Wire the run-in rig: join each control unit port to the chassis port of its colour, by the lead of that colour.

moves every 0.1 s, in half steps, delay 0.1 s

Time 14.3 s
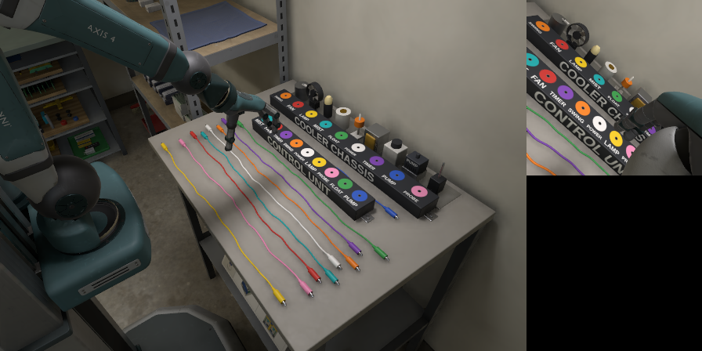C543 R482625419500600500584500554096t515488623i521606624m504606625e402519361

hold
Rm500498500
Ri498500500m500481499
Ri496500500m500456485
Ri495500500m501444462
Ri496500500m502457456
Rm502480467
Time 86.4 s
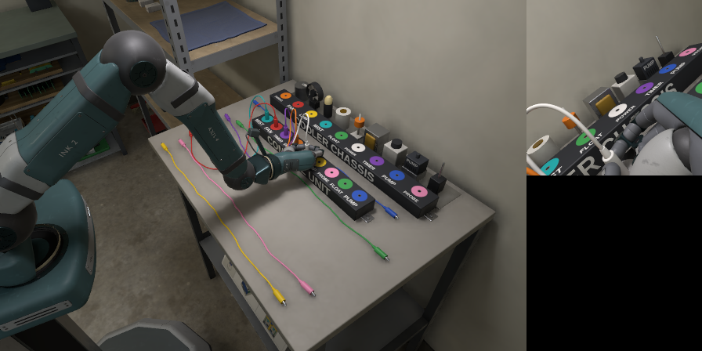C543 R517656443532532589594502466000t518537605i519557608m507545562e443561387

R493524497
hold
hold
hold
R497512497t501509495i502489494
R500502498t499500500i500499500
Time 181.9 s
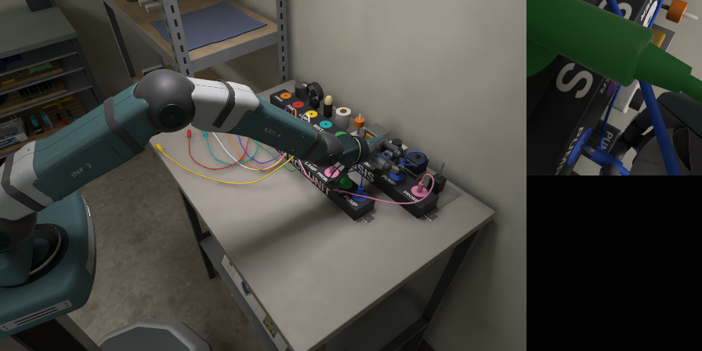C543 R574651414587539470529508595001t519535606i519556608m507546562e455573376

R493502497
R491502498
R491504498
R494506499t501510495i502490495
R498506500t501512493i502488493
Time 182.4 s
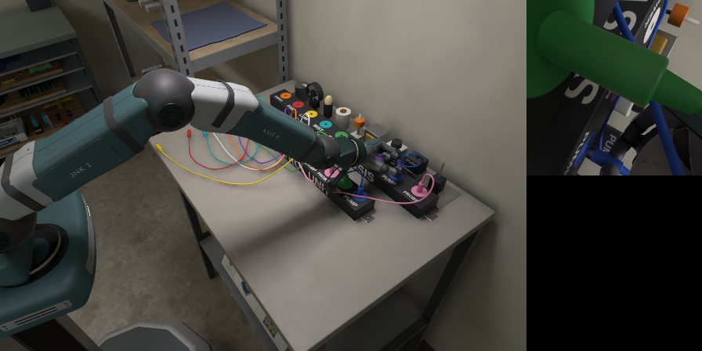C543 R573652414587539470529508595001t519535606i519556608m507546562e455572376

R499508496t501514492i503487492
R496510493t501516490i502484489
R496510493t502518489i502482487
Rt503520488i505481487
hold
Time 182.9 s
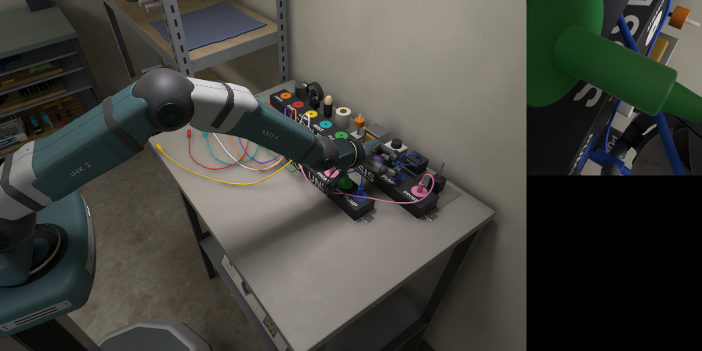C543 R572653414587539470529508595000t518535605i519556608m507546562e455572376

hold
hold
hold
hold
hold
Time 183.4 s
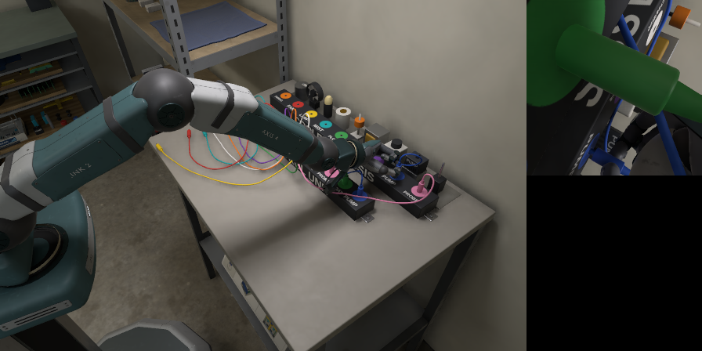C543 R572653413587539470529508595000t519536605i518556608m507546562e455573376

hold
hold
R499510496
R499514496
R499518494
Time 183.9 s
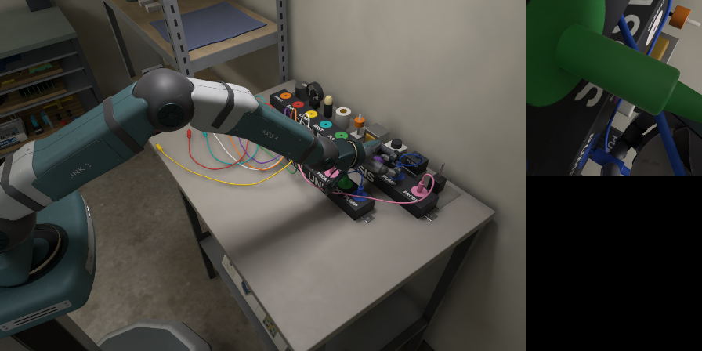C543 R572653413587539470529507595000t519536605i518556608m507546562e455573376

R499522494
R499524496
R499524496
R497524497
R497526497
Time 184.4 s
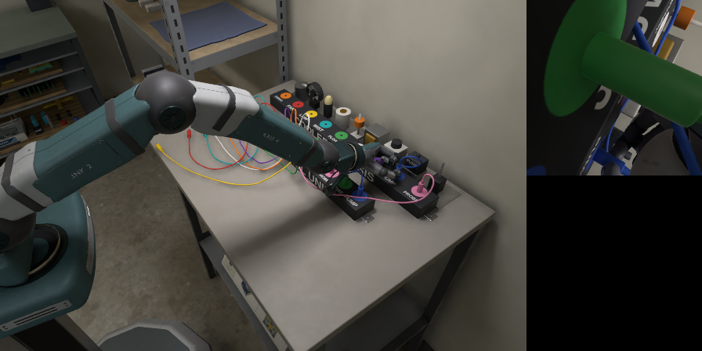C543 R572654413587539470529507595000t518536605i518557608m507546562e455574376

Rt503518488i505480485
R499526496
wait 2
R498514498t501510495i502489494
R498504500t500500501i500499500
R500502500t500498500i500502500
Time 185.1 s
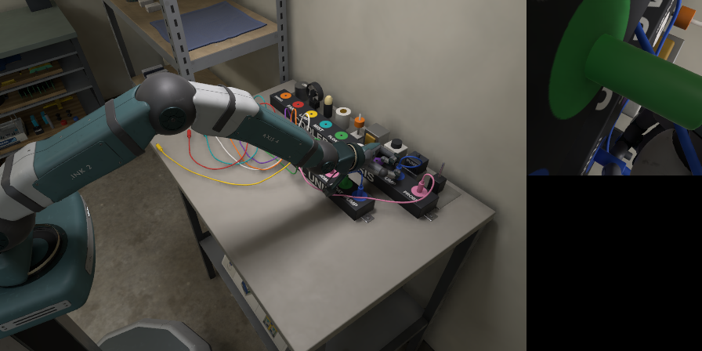C543 R572655413587539470530507595000t518536605i518556608m507546562e455574376

Rt500496501i500504500
Rt500493499i499509499m500499503
Rt500492500i499509499m500498507
Rt500496500i499505499m500498508
R498496500t500500501i500501500m500499507
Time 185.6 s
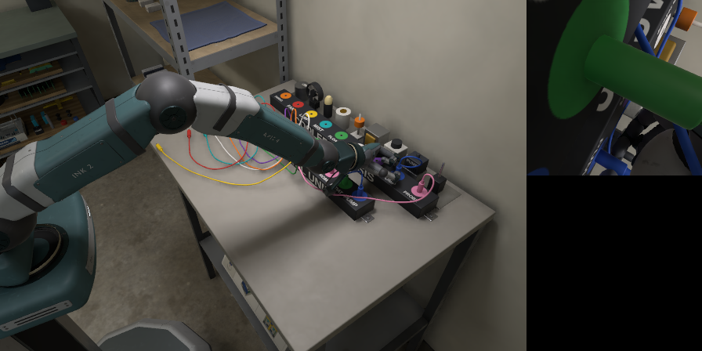C543 R572655413587540470529508595011t517529605i518565608m507544565e455574376

R490476502i500499500m500500505
R485450505500498500500i500499500m499500504
R484420504
R486402503
R480398504505500503500
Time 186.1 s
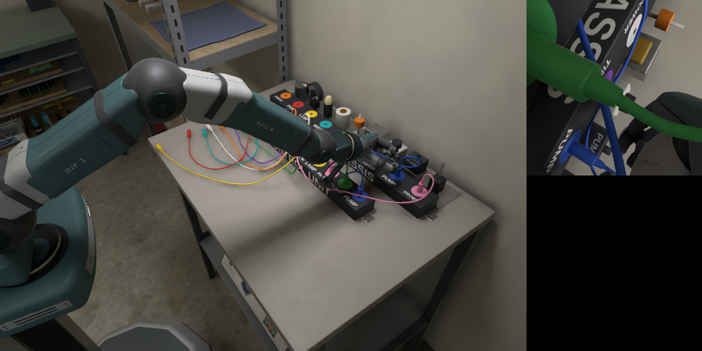C543 R570645414587539471528508596011t517529606i517566608m506543574e452566376

R467406509510502506500
R442440517519504512500
R419474522527506519500
R409494525530508524500
R407496525530508524500
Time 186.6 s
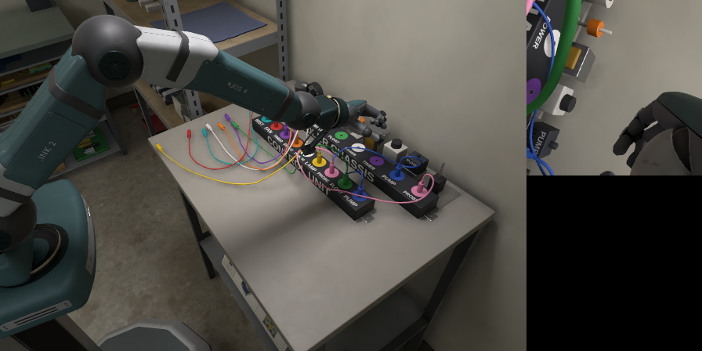C543 R557627418583550474530498595011t517529606i517566608m506543574e440549374

R406498527530508524500
R402498528530508524500
R398498531530508526500
R398498529529508526500
R396498530529508526500
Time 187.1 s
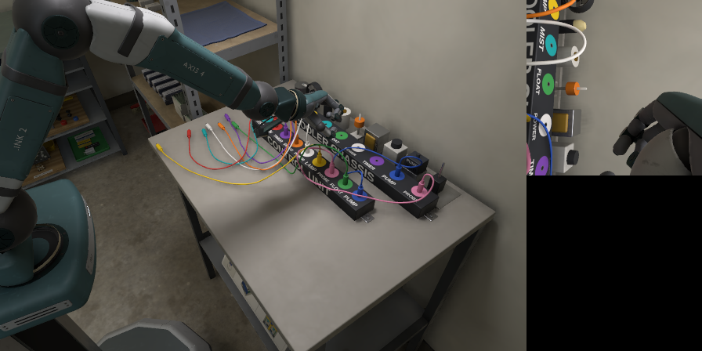C543 R532627425569571485539480590011t517529606i517566608m506543574e427537373

R396498532527508527500
R396498532525508527500
R394500532525506527500
R394500532525506527500
R394498532523506528500
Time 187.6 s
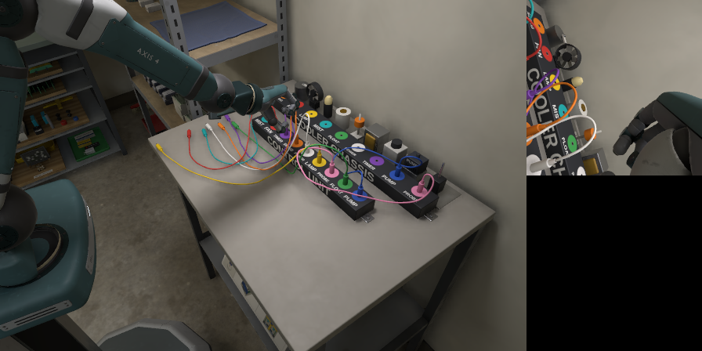C543 R504627433550587500551471581011t517529606i517566608m506543574e413528370

R396498532521506528500
R396500532521506528500
R394500532519506529500
R394500532517504529500
R395500534517504531500
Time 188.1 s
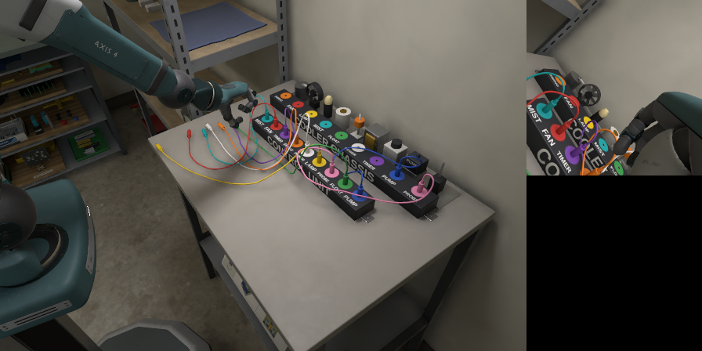C543 R476627441528595516563470572011t517529606i517566608m506543574e401524367

R395500534517504531500
R395500534515504529500
R393500532513502530500
R393502532511502530500
R393504534511502530500
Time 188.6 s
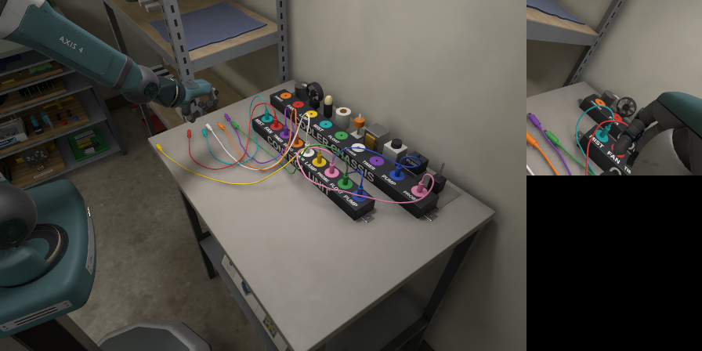C543 R449627449503596528572478566011t517529606i517566608m506543574e392521363

R397518534509502529500
R403536532506500527500
R416564527505498521500
R431584522504498516500
R447596518503498512500
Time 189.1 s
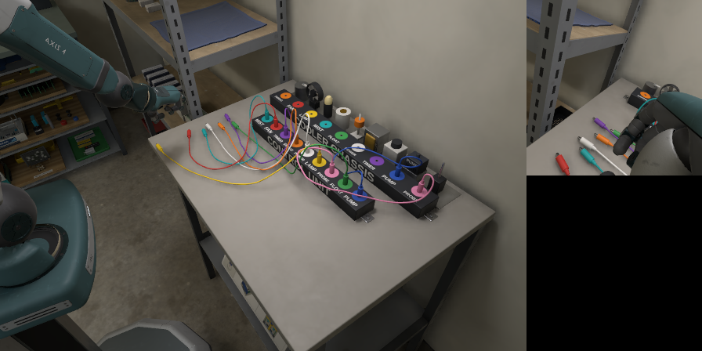C543 R423634457481592535577492564011t517529606i517566608m506543574e390522367

R458598514502496508500
R467586509501496506500
R477566507
R486536503
hold
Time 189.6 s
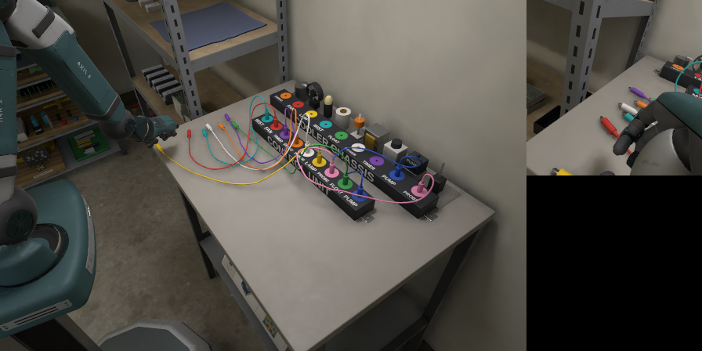C543 R413657460474590535575496566011t517529606i517566608m506543574e396531389

hold
hold
R489514513498496500500
R479528523498494500500
R477542526500492500500
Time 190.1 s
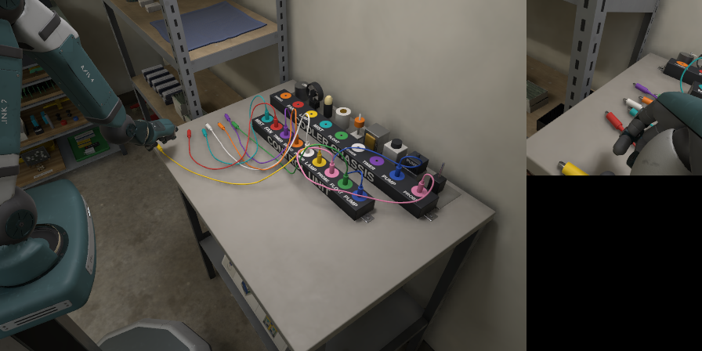C543 R412659461473590535575496566011t517529606i517566608m506543574e396532391

R481544523
R487538513500496500500
R493528506
R498516500
hold
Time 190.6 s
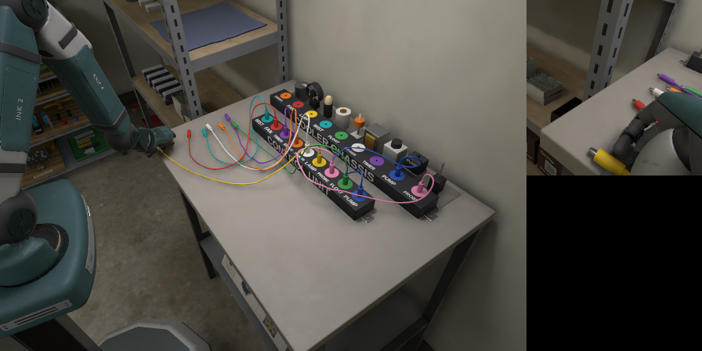C543 R407669466472590533572497570011t518529606i517566608m506543574e397540401

R502504500t500503500i501495500
Rt500503501
hold
Rt499503501i500495500
Ri500495500
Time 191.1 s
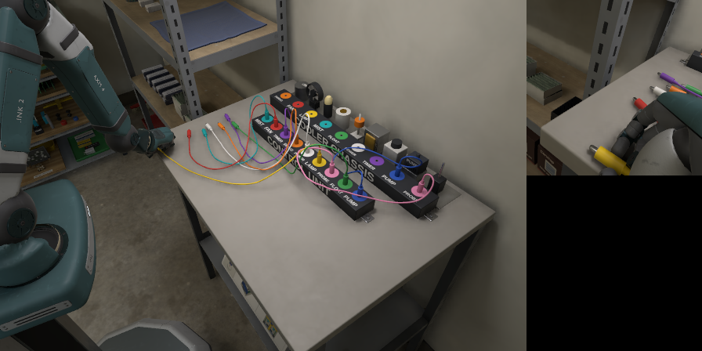C543 R407669465472590533572497570007t519531606i518561608m506543574e397540402

Rt499499500
Rt499496500i501495500
Rt500503499i501497498
Rt501512495i502491494m500500498
Rt502520491i503486490m501500497
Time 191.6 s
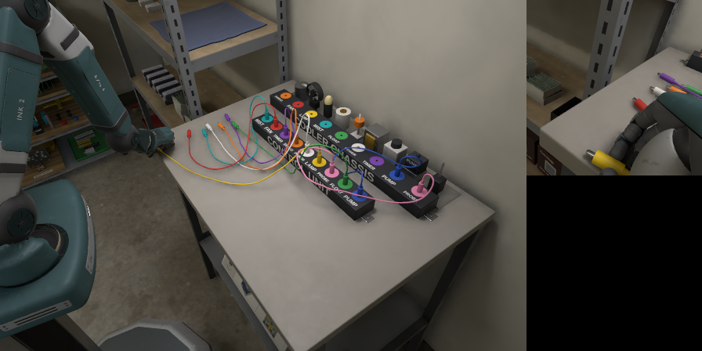C543 R408669466472590533572496570004t518531605i519556608m506543574e397540402

R500502500t501520490i503484489
Rt501519490i503482489m500500497
Rm500500497
Ri504482488m500500497
Rm500500497
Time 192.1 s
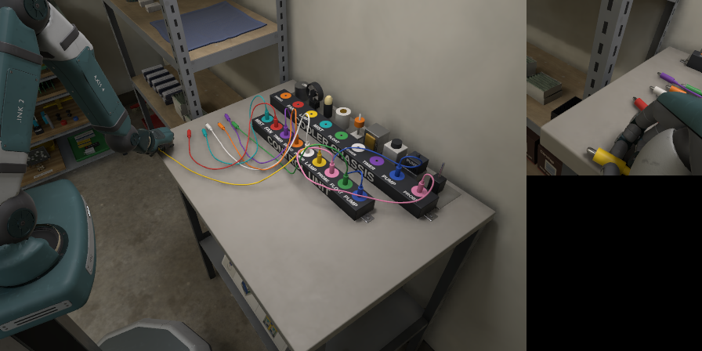C543 R407669465472590533572497570000t519535605i519556607m506543570e397540402

R502494500
R503476495500498498500m500500497
R503456495500492492500t502517490i504483488m500500497
R503442497500484482500t501513492i503486491m500500497
R502438502501478475500t501509495i502490494m500500497
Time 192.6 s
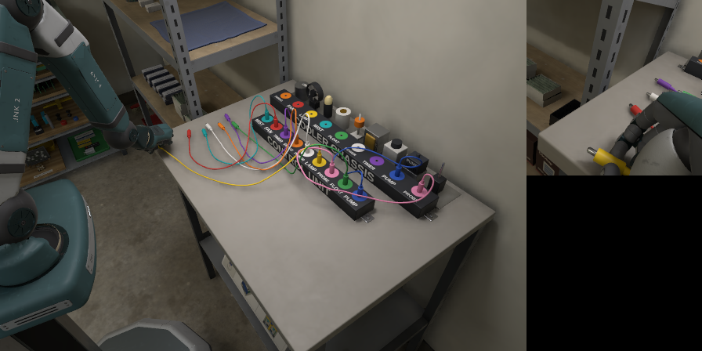C543 R408665465474591533570495571000t518536605i519556607m506543565e396537398

R501436504500474471500t501507496i502491495m500501498
R501434504497474470500
R501434504497474470500m500502499
R501436504497474470500
R500436502499474469500
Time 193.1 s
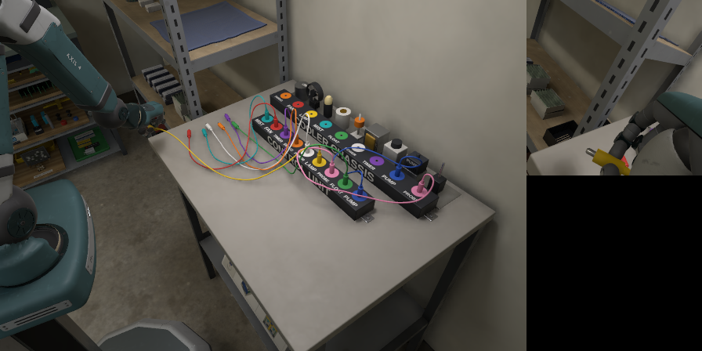C543 R409648465490596528549480585000t519535605i519556608m506544562e391528384

R503436503499476469500
R507438503499476469500
R516442507497478470500
R528446508497480468500
R547454510496484466500
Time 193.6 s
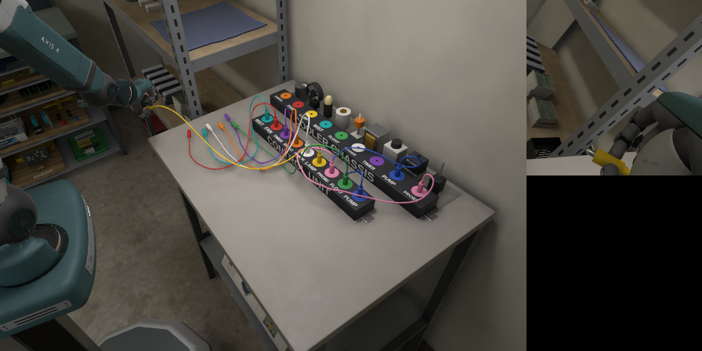C543 R412632466511596527523471593001t519535605i520556608m506545562e387522370

R571464515498488466500
R590478519496494466500t501509495i501490494m500500501
R603490520495498468500t501511494i502488493
R609498519495500470500t501513493i502487492
R611500518495500470500t501515491i503485490
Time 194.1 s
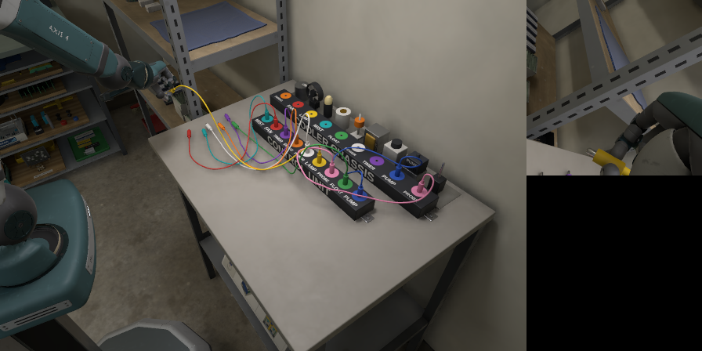C543 R429624470534590526506471595001t519535605i519556607m506545562e390523371

R613500518493500471500t502517490i504483489
R613498518491500471500t503519489i504482487
R613498518491500471500
R611500518491498471500t502519489
R611500520489498472500
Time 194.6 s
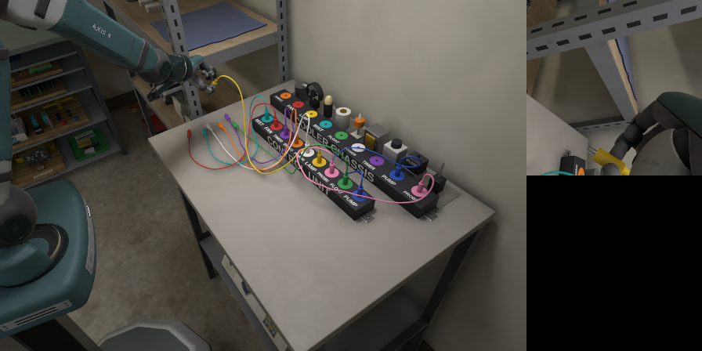C543 R458623475556580521498476597000t519535605i519556607m506545563e400528380

R611500520489498472500
R611500520489498472500
R611500518489498472500
R611500518488498472500
R609500520486496472500
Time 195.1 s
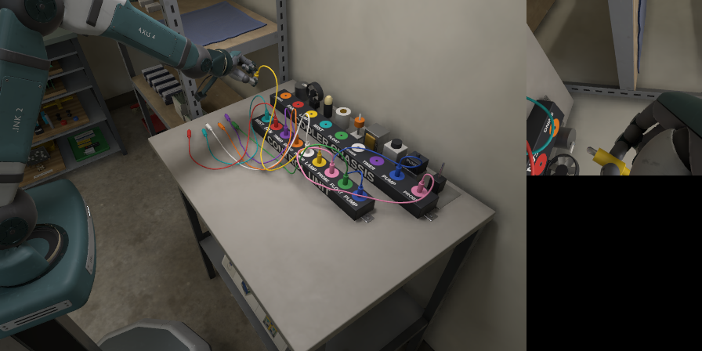C543 R490623481576564515491488599000t519535605i519556607m506545563e412536389

R607506519486496472500
R603514520488496474500
R592528518489498478500
R577544513490498484500
R558554512493498487500
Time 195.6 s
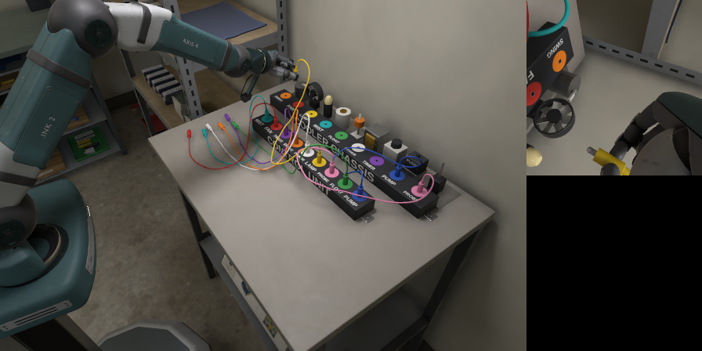C543 R517625486588547510487503599000t519535605i519556607m506545563e426550397

R543554509496500491500
R526540504499500494500
R511520502t502517490i504483489
Rt502514493i503487492m500500499
Rt501510495i502490494m500500498
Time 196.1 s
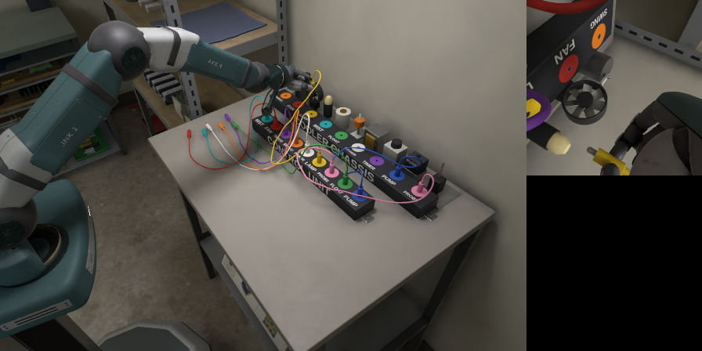C543 R527635487591541509487508599000t518535605i519556607m506545563e433562401

Rt501508496i502492495m500500499
hold
Rm500500501
hold
R500502500
